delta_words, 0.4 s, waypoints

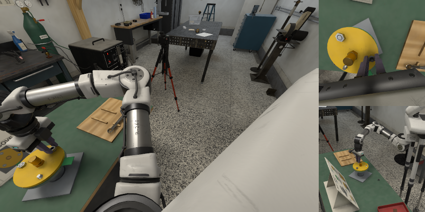R -423 438 229, 0 100 0, 6 1 100, 18. Base. Camera 574, 0 68 73, 100 0 0

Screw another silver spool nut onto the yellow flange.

R right 1 down 1 cw 56 tipright 1 close 6 B500500500
